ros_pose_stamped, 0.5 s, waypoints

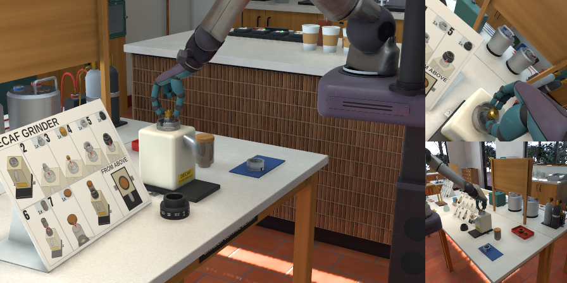R 568 73 218, 0 0 -100, 100 -3 0, 31, tips 15 24 124, 25 71 125, 6 69 125, -10 42 61, -22 40 55. Base. Camera -216 1616 675, 37 -88 -30, -92 -39 1
pose: {position: {x: 0.5678, y: 0.0735, z: 0.2182}, orientation: {x: 0.717, y: 0.697, z: -0.001, w: 0.002}}
gripper: {position: 0.0306}
thumb: {thumb_x: 0.0152, thumb_y: 0.0240, thumb_z: 0.1242}
index: {index_x: 0.0246, index_y: 0.0706, index_z: 0.1249}
middle: {middle_x: 0.0065, middle_y: 0.0687, middle_z: 0.1252}
ring: {ring_x: -0.0099, ring_y: 0.0421, ring_z: 0.0605}
little: {little_x: -0.0220, little_y: 0.0399, little_z: 0.0547}
base: {forward: 0.0000, left: 0.0000, turn_left: 0.000}

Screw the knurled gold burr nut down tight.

pose: {position: {x: 0.5687, y: 0.0737, z: 0.2177}, orientation: {x: 0.549, y: 0.836, z: -0.004, w: 0.001}}
gripper: {position: 0.0295}
thumb: {thumb_x: 0.0153, thumb_y: 0.0239, thumb_z: 0.1243}
index: {index_x: 0.0237, index_y: 0.0690, index_z: 0.1251}
middle: {middle_x: 0.0065, middle_y: 0.0689, middle_z: 0.1249}
ring: {ring_x: -0.0099, ring_y: 0.0395, ring_z: 0.0657}
little: {little_x: -0.0208, little_y: 0.0386, little_z: 0.0598}
base: {forward: -0.0001, left: -0.0001, turn_left: 0.000}
